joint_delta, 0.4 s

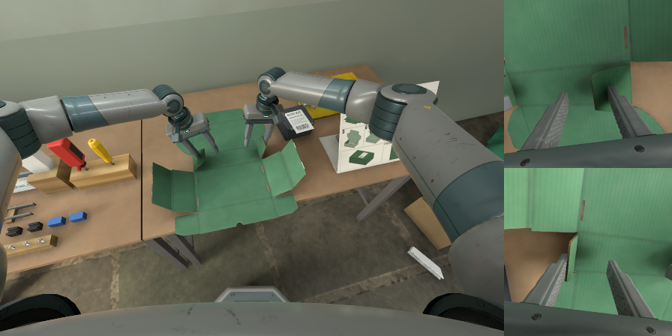R joints 73 13 -93 64 86 -69 38, 690 -14 67, -4 18 -98, -21 96 18, 60. L joints 72 36 -96 86 83 -59 62, 651 167 61, 6 -26 -96, -21 94 -27, 61. Torso joints 805. Base. Head 0 56. Camera 128 1 738, 55 0 -83, 0 -100 0

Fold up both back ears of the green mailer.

R445484549453540553429499 L470487505469516557467499 B500500500 E500500
